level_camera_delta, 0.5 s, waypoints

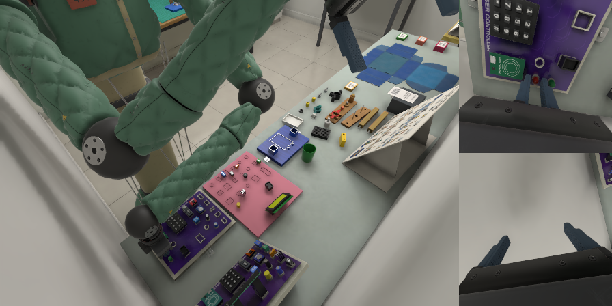R 190 157 305, 28 57 -77, -33 81 48, 110. L -266 824 299, 0 100 0, 69 0 -72, 20. Camera 1649, -5 76 65, 100 6 0

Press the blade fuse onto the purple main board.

R501500500501500499500 L558468581500500500500
